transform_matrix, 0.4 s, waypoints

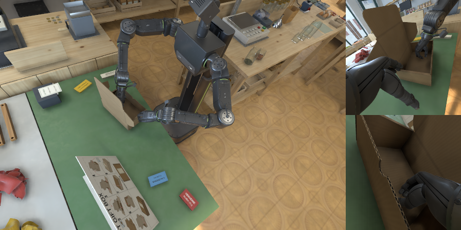R 565 -57 15, -11 -8 -99, 74 66 -13, 9, tips 12 27 105, 17 48 104, 4 49 104, -10 52 102, -23 54 92. L 520 175 146, -20 -31 -93, -80 61 -3, 81, tips 13 11 103, 17 -89 104, 4 -89 105, -11 -90 102, -23 -85 87. Base. Camera 842 604 1036, -43 -34 -84, -79 59 16
right matrix: -0.661 0.743 -0.106 0.565 0.751 0.655 -0.083 -0.057 0.008 -0.135 -0.991 0.015; gripper: 0.009; thumb: 0.012 0.027 0.105; index: 0.017 0.048 0.104; middle: 0.004 0.049 0.104; ring: -0.010 0.052 0.102; little: -0.023 0.054 0.092
left matrix: -0.572 -0.795 -0.201 0.520 -0.731 0.606 -0.315 0.175 0.372 -0.033 -0.928 0.146; gripper: 0.081; thumb: 0.013 0.011 0.103; index: 0.017 -0.089 0.104; middle: 0.004 -0.089 0.105; ring: -0.011 -0.090 0.102; little: -0.023 -0.085 0.087
base: 0.000 0.000 0.000

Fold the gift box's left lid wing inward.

right matrix: -0.661 0.741 -0.115 0.562 0.750 0.655 -0.090 -0.059 0.009 -0.146 -0.989 0.001; gripper: 0.014; thumb: 0.013 0.026 0.105; index: 0.018 0.053 0.106; middle: 0.004 0.053 0.106
left matrix: -0.295 -0.945 -0.143 0.529 -0.797 0.326 -0.509 0.198 0.527 -0.037 -0.849 0.151; little: -0.023 -0.088 0.085
base: 0.000 0.000 -0.001
